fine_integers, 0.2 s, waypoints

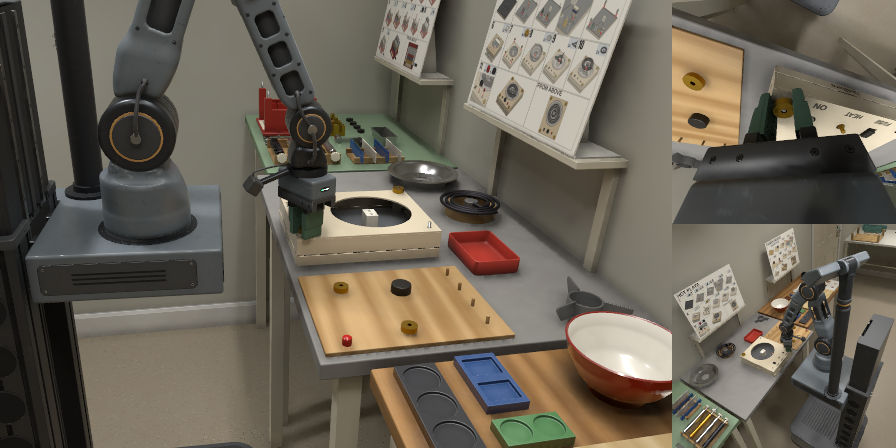R 325 0 71, 0 0 -100, -51 86 0, 22. Base. Camera 178 -964 501, 19 90 -40, 98 -19 5
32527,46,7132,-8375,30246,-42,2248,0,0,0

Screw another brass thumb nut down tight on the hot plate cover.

32568,98,7191,-3583,31184,-45,3148,13,2,5
